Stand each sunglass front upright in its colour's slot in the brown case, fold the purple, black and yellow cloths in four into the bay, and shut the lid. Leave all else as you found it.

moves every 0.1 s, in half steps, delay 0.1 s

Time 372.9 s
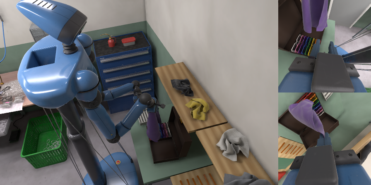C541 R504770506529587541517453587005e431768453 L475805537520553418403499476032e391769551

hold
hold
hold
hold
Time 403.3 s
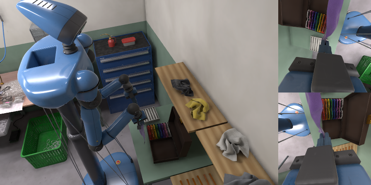C541 R477786491516594529594476523006e405768440 L464786540528594482406524477002e377768551

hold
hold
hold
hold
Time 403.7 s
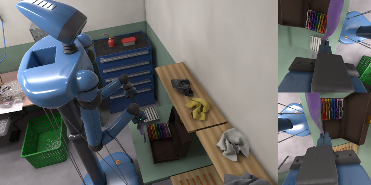C541 R477786491517594529594476523006e405768440 L464786540528594482406524477002e377768551

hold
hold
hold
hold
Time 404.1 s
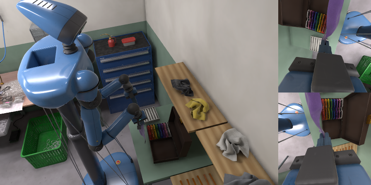C541 R477786491517594529594476523006e405768440 L465786540528594482406524477002e377768551

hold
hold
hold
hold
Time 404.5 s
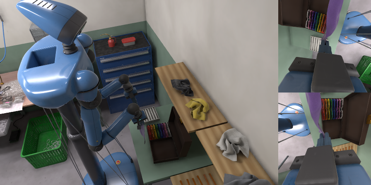C541 R477786491517594529594476523006e405768440 L464786540528594482406524477002e377768551

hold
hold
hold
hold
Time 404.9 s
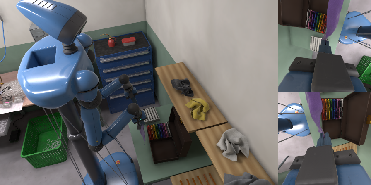C541 R477786491516594529594476523006e405768440 L464786540528594482406524477002e377768551

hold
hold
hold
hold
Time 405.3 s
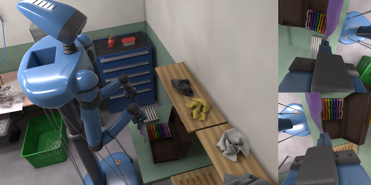C541 R477786491517594529594476523006e405768440 L465786540528594482406524477002e377768551

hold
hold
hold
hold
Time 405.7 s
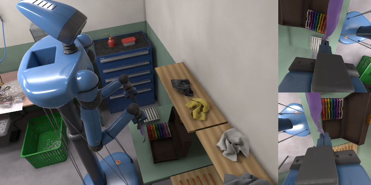C541 R477786491517594529594476523006e405768440 L464786540528594482406524477002e377768551

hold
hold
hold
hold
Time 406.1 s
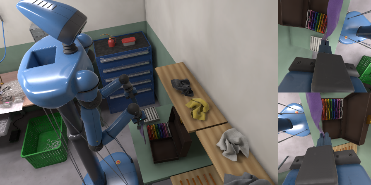C541 R477786491517594529594476523006e405768440 L465786540528594482406524477002e377768551

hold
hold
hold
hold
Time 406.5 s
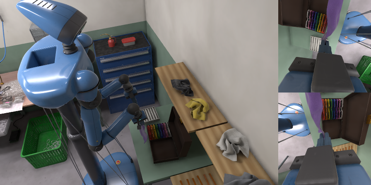C541 R477786491517594529594476523006e405768440 L464786540528594482406524477002e377768551

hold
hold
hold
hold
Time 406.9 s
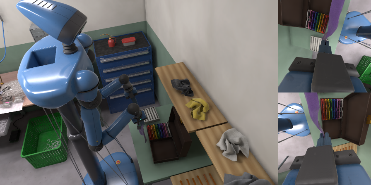C541 R477786491516594529594476524006e405768440 L465786540528594482406524477002e377768551

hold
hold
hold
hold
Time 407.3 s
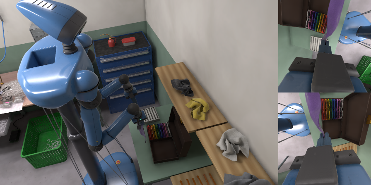C541 R477786491517594529594476523006e405768440 L464786540528594482406524477002e377768551

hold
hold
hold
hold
